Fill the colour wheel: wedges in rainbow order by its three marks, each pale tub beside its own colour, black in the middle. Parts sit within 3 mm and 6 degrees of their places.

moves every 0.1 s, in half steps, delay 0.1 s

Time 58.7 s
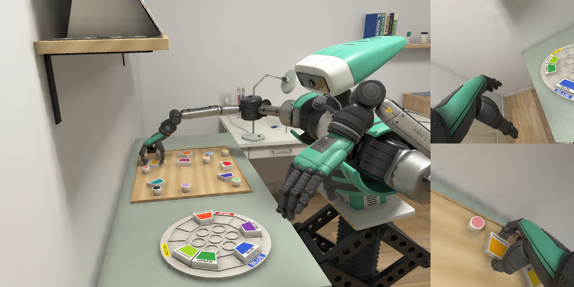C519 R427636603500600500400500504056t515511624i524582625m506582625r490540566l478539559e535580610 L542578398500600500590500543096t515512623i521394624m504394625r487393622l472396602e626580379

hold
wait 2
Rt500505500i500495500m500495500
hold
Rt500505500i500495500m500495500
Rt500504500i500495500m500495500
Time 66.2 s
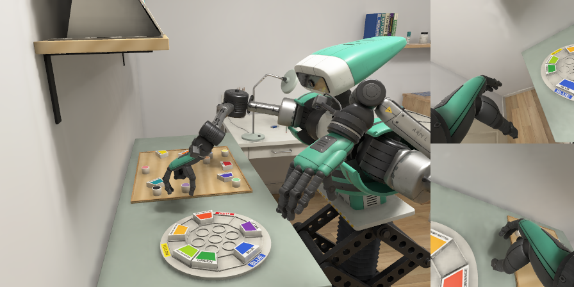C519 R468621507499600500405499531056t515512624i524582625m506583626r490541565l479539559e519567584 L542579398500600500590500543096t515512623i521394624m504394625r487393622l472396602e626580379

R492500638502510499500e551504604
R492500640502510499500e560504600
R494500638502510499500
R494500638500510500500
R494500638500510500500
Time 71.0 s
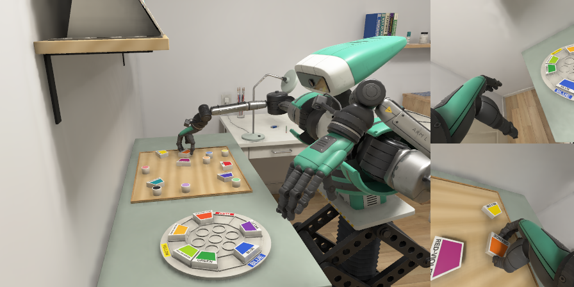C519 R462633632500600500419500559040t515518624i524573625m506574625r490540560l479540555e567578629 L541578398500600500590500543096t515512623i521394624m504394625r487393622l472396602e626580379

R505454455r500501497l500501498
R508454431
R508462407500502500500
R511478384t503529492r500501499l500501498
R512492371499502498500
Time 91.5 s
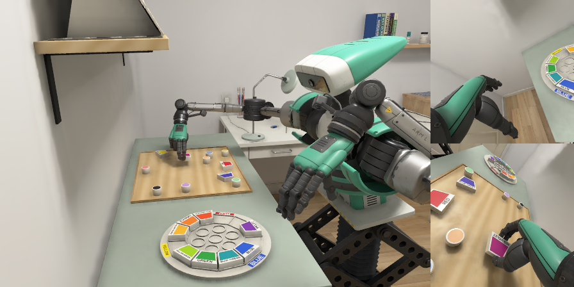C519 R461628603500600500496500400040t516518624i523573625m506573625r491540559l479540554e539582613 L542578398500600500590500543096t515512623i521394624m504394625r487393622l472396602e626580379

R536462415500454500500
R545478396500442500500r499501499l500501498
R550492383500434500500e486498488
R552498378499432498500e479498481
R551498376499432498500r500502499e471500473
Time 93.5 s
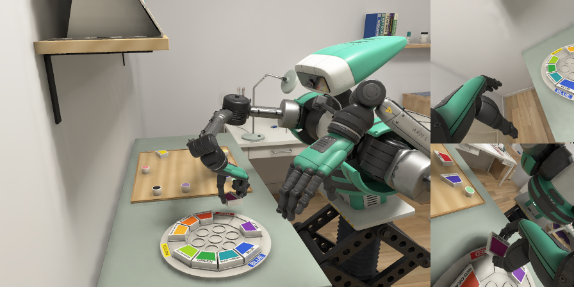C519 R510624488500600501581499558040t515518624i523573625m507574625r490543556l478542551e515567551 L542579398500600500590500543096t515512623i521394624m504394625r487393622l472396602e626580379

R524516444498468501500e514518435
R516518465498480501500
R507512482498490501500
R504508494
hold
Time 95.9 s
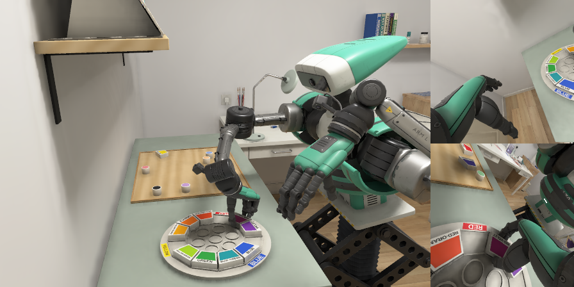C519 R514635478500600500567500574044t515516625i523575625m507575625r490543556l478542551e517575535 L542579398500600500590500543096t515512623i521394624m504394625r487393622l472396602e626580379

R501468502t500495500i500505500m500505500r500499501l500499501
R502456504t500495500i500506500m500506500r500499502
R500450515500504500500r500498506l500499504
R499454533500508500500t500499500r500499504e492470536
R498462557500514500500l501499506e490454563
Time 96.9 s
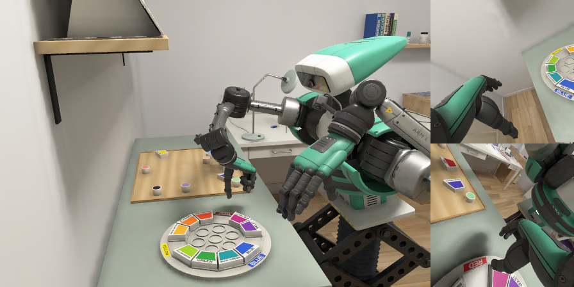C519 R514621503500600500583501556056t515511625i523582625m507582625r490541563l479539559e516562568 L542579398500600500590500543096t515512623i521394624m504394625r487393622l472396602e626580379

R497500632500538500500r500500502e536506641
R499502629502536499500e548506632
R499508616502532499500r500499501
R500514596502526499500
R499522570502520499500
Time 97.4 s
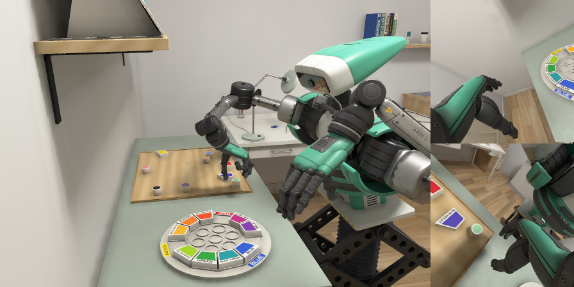C519 R514622534499600499596501529056t515511625i523582625m507582625r490540566l479539559e527564598 L542578398500600500590500543096t515512623i521394624m504394625r487393622l472396602e626580379

R499522548502514499500
R498514525
hold
hold
hold
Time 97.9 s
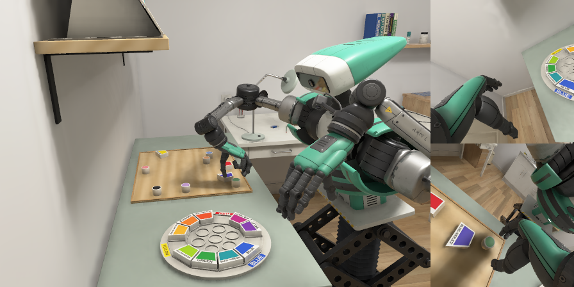C519 R514625542500600500598500521056t515511625i523582625m507582625r490540566l479539559e530566603 L542578398500600500590500543096t515512623i521394624m504394625r487393622l472396602e626580379

B500497500
B500489500
R501500502 B499476500
B499463500
B499452500
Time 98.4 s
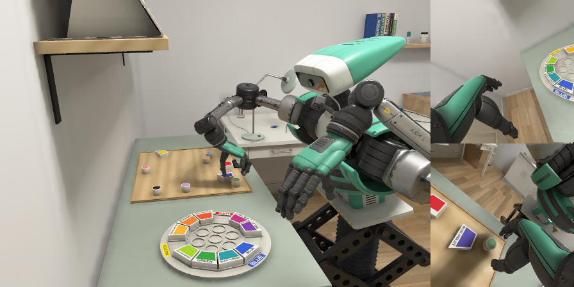C519 R513625545500600501598500521056t515511625i523582625m507582625r490540566l479539559e530566607 L541579401500600501590500543096t515512623i521394624m504394625r487393622l472396602e626580383

B499445500
B498441501
B498441501
B498444501
B498451500
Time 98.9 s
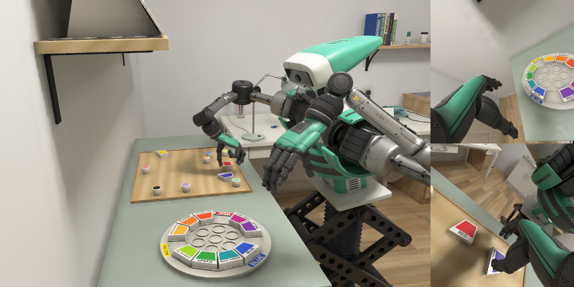C519 R510626576500600500598500521056t515511625i523582625m507582625r490540566l479539559e526566640 L538578432500600500590500543096t515512623i521394624m504394625r487393622l472396602e622580416

B499460500
B499471500
B500483500
hold
hold
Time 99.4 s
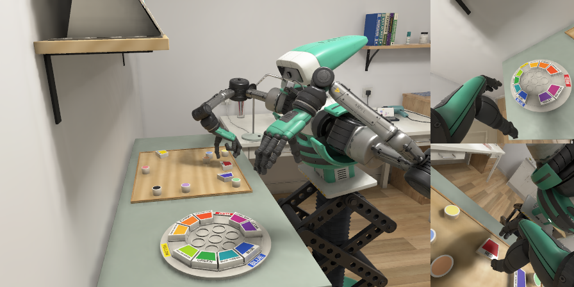C519 R508626592500600500598500521056t515511625i523582625m507582625r490540566l479539559e525566653 L536578448500600500590500543096t515512623i521394624m504394625r487393622l472396602e621580429

hold
hold
hold
hold
hold
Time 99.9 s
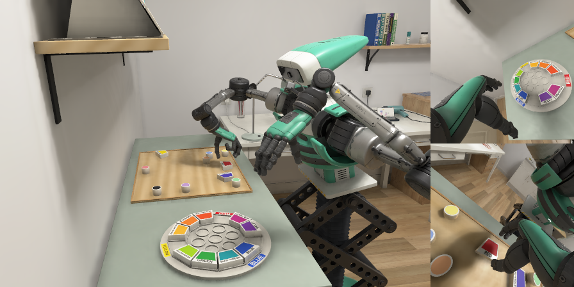C519 R508625592500600500598500521056t515511625i523582625m507582625r490540566l479539559e524566653 L536578447500600500590500543096t515512623i521394624m504394625r487393622l472396602e621580429

hold
R500516500
R502534504
R502544504
R501540502
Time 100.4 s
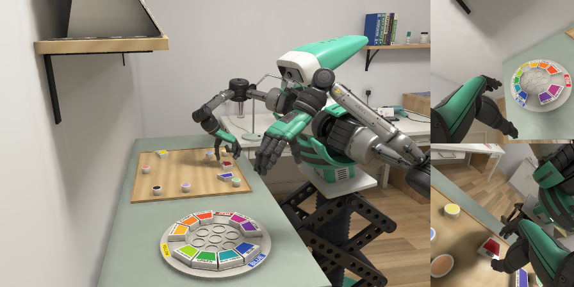C519 R508629592500600500598500521056t515511625i523582625m507582625r490540566l479539559e524567653 L536579447500600500590500543096t515512623i521394624m504394625r487393622l472396602e621580429

R500532500
R500522500
hold
hold
hold
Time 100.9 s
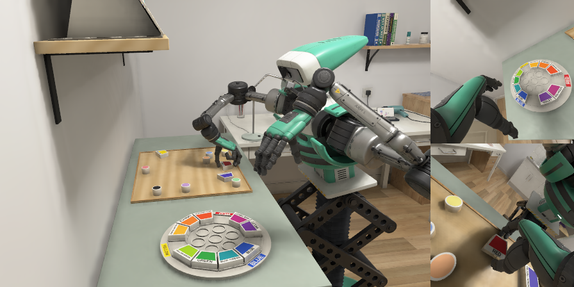C519 R508636592500600500598500521056t515511625i523582625m507582625r490540566l479539559e524570653 L536578447500600500590500543096t515512623i521394624m504394625r487393622l472396602e621580429

hold
R500500500
Rt500505500i500495500m500495500
hold
Rt500505500i500495500m500495500
Rt500504500i500495500m500495500
Rt500504500i500495500m500495500
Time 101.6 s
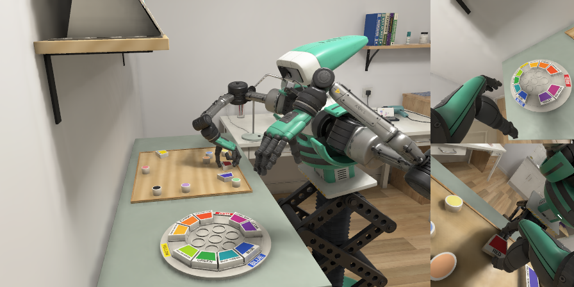C519 R508636592500600500598500521046t515516625i523577626m507577625r490540566l479539559e524570653 L536578447500600500590500543096t515512623i521394624m504394625r487393622l472396602e621580429

Rt500499500i500495500m500495500
Rt500510498i500496499m500496498r500500499l500500499
Rt501522495i499492498m499492497r500500497l500500497
Rt502532492i499488497m499489496l501500497
Rt503529493i499487497m499487496r500500497
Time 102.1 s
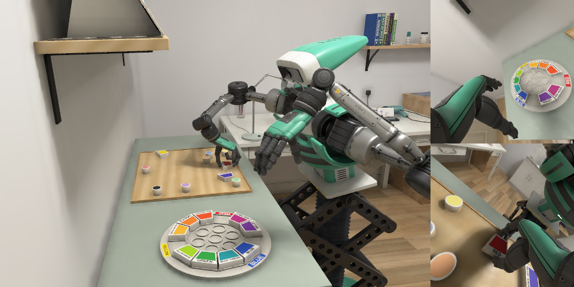C519 R508636592500600500598500521041t515518624i523574625m506574625r490540563l479539557e524570653 L536579447500600500590500543096t515512623i521394624m504394625r487393622l472396602e621580429

R502490499t503529493i499485497m500485496r500500497l501501498
R502472499r500500497l501501498
R499458492500504500500t502529492r500500497l500500498e502482499
R498454479500512500500r500500497l500500498e496480491
R497454458500522500500e490478481
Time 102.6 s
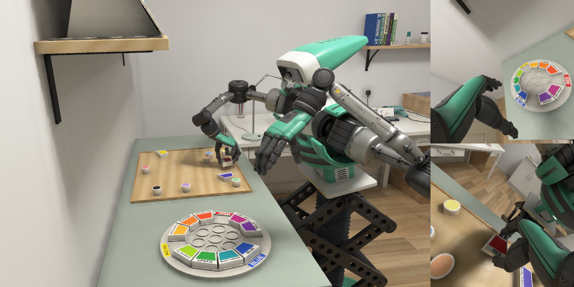C519 R508629590500600500598500518040t515518624i524573625m507574625r490540559l479540554e524568652 L536578448500600500590500543096t515512623i521394624m504394625r487393622l472396602e621580429

R497454436499534498500r500501498l500501498e484480472
R494462414499546498500e476484460
R493482392500556500500e471494453
R491494378500564500500t503529492r499501499l500501499e471492447
R491500373498568501500e474494450
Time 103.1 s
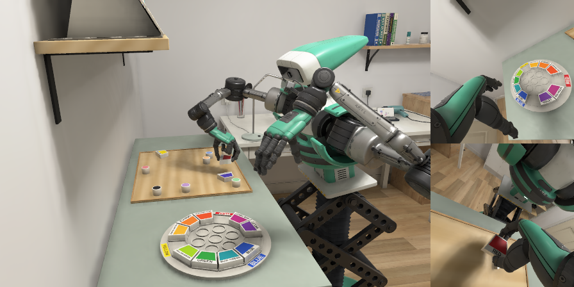C519 R506622568500600501597500477040t515519624i524574625m507574625r490541557l479541552e518564642 L536579448500600500590500543096t515512623i521394624m504394625r487393622l472396602e621580429

R490500374498568501500e477496451
R490500374498568501500r500502499e481490451
R491498373498568501500e484484446
R491498373496568502500e486480443
R491502373496568502500e488478436
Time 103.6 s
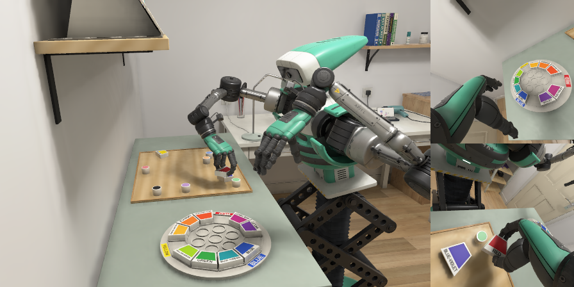C519 R504622539501600501573500431040t515519624i524574625m507574625r490543556l478542551e513562631 L536578448500600500590500543096t515512623i521394624m504394625r487393622l472396602e621580429

R490500374498568501500e492472430
R490500374498568501500e496460419
R490498374499568503500
R491502378497566503500e510462400
R494512383496562502500e518466394
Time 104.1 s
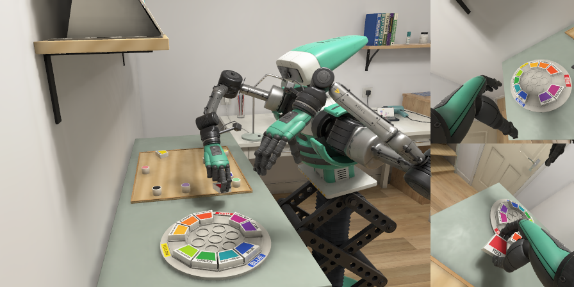C519 R501622508501600501522501403040t515519624i524574625m507574625r490543556l478542551e512553611 L536578447500600500590500543096t515512623i521394624m504394625r487393622l472396602e621580429

R493518397496554502500
R492518416499544503500
R494516440499532503500e522490434
R497518462499522503500e511504459
R498516481498512501500
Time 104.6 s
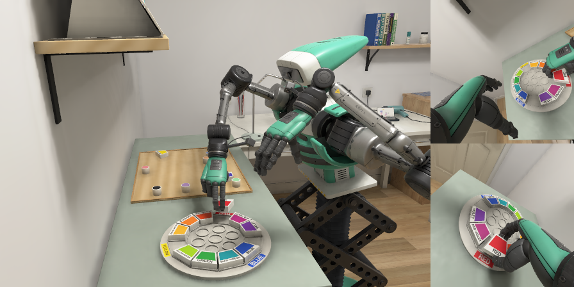C519 R500627485501600500482500402040t516519624i524574625m507574625r490543556l478542551e518548586 L536579447500600500590500543096t515512623i521394624m504394625r487393622l472396602e621580429

hold
hold
hold
hold
R498504501501500502500
R498510501e496510500
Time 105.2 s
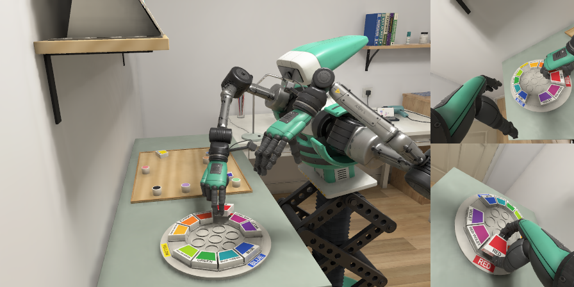C519 R500628484500600500480500402040t516519624i524574625m507574625r490543556l478542551e518548585 L536579447500600500590500543096t515512623i521394624m504394625r487393622l472396602e621580429

R500522500e491520499
R501530502e485530506
R501530502e488526503
R501524502e492520501
R500512500e497510497
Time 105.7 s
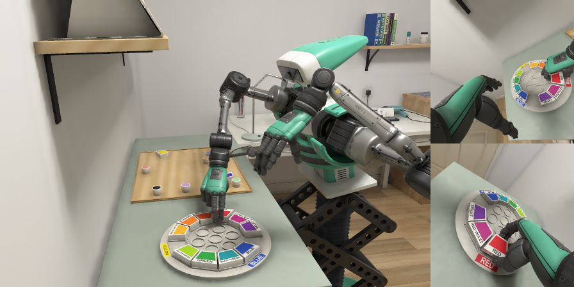C519 R499634485500600500480500402040t516519624i524574625m507574625r490543556l478542551e516554585 L536578447500600500590500543096t515512623i521394624m504394625r487393622l472396602e621580429

Re497506499
hold
hold
hold
R500504500t501515497i499492499m499493498
R500506500t500499500i500499500m500499500e495512504
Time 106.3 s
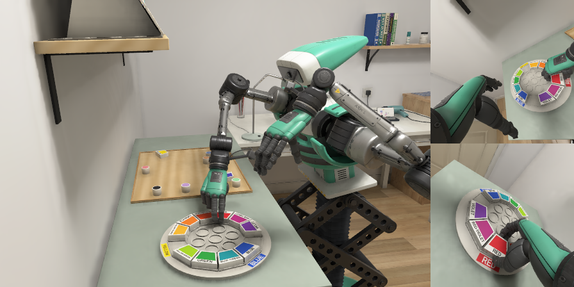C519 R499635485500600500480500402040t515518624i524574625m507574625r490543556l478542551e515555585 L536578448500600500590500543096t515512623i521394624m504394625r487393622l472396602e621580429

Ri500501500m500501500e493514505
R501504502t500499500i500502500m500502500
R501496502t500499500i500502500m500502500e494510507
R500482500t500498500i500503500m500503500e494510511
R500468500t500494500i500507500m500507500r500499504l500499501e493510514
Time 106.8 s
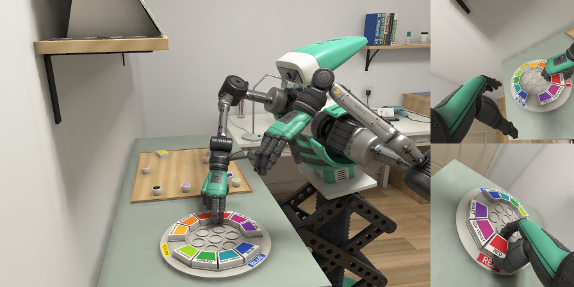C519 R499635485500600500480500402046t515515624i524576626m507576625r490543556l478542551e514558587 L536579447500600500590500543096t515512623i521394624m504394625r487393622l472396602e620581429

R499454503t500496500i500506500m500506500l501498505e494502518
R494456518500504500500i500503500r500497504l500499504e491502530
R486454532500506500500r500499505l500499503e493490540
R473460555500508500500r500499505l500500502e495478554
R466466573500510500500r500500504
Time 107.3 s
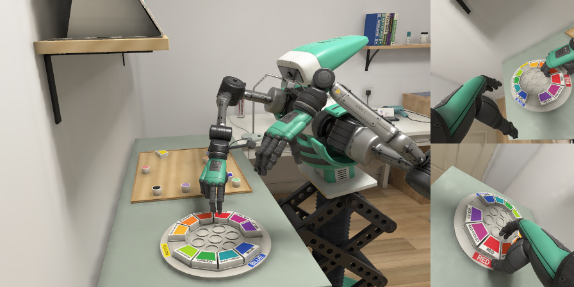C519 R497624489499600500477500403056t515511624i524582626m507582625r490540563l478540556e512555596 L536578447500600500590500543096t515512623i521394624m504394625r487393622l472396602e621580429

R457484599501516497500l500500502
R447490614500518500500r500500501e504482601
R442500625500520500500l500500502e509490607
R443500627500518500500l501500501e515496607
R443502627502520499500l501500501e519504601
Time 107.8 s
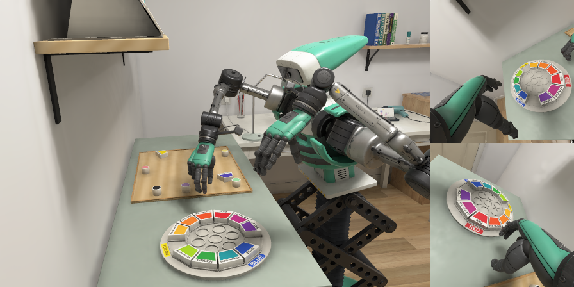C519 R485621515499600499464499407056t515511624i524582626m507583625r490540566l478540559e513553621 L536578447500600500590500543096t515512623i521394624m504394625r487393622l472396602e621580429

R442498625502520499500e526504597
R442500625502520499500e530510590
R444500624502518499500e532516584
R445502626502518499500e536516578
R442496625500518500500
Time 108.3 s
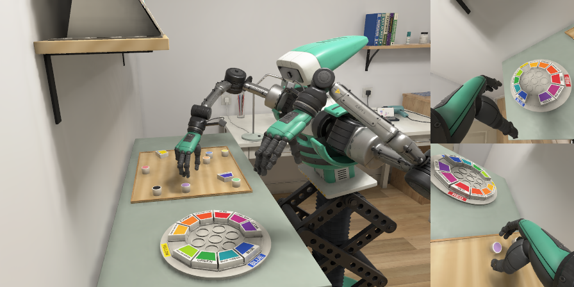C519 R473622544500600500450500413056t515511624i524582626m507583625r490540566l479540559e519555640 L536579447500600500590500543096t515512623i521394624m504394625r487393622l472396602e621580429

R442500625500520500500
R442498625502520499500
R442500625502520499500e536520550
R442500625502520499500e535512542
R442500625500520500500
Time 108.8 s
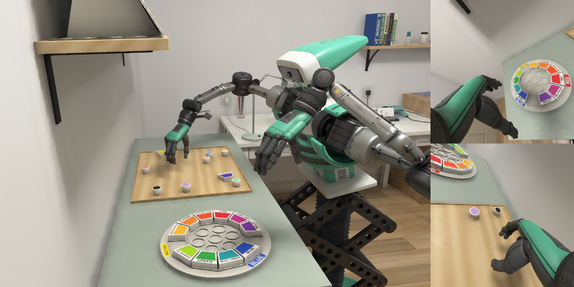C519 R457621579500600499435500424056t515511624i524582626m507583625r490540566l479540559e531561658 L536579447500600500590500543096t515512623i521394624m504394625r487393622l472396602e621580429

R442496625501520502500
R445500626502520499500
R444500624502518499500e511512515
R444504624500518500500e508510508
R443508622501520502500e499512503
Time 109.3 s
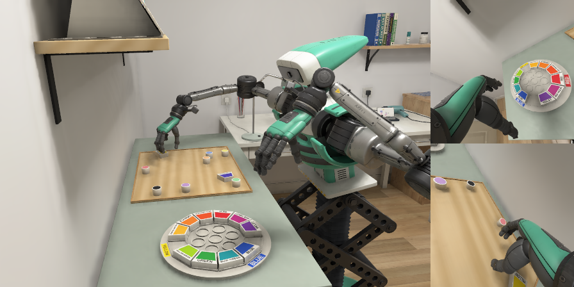C519 R443621610500600500423500436056t515511624i524582626m507583625r490540566l479540559e535565663 L536578448500600500590500543096t515512623i521394624m504394625r487393622l472396602e621580429

R451514610501518502500e495510498
R460520589503514501500e489514494
R470520563501510502500e489514494
R481526543502506499500e491514493
R488512523500504500500
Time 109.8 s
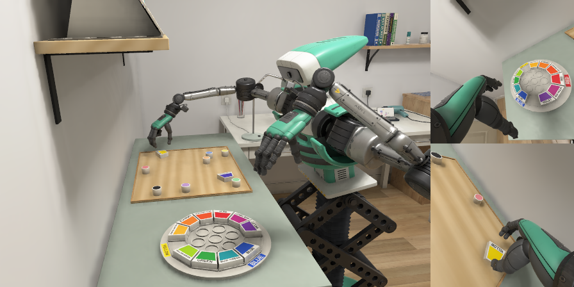C519 R433625632500600500416500446056t515511624i524582626m507583625r490540566l479540559e533569663 L536579448500600500590500543096t515512623i521394624m504394625r487393622l472396602e621580429

hold
hold
R502498499
hold
R500506500
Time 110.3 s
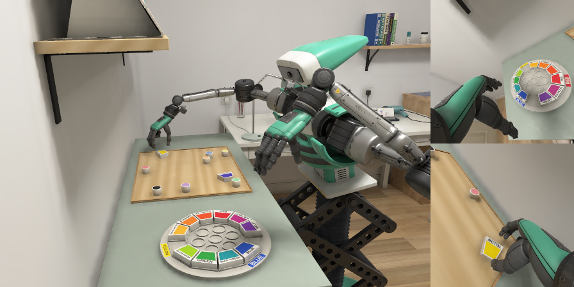C519 R431627635500600500415500447056t515511624i524582626m507583625r490540566l479540559e533569662 L536579447500600500590500543096t515512623i521394624m504394625r487393622l472396602e621580429

R500516500
R500528500
R500536500
R500536500
R502528499
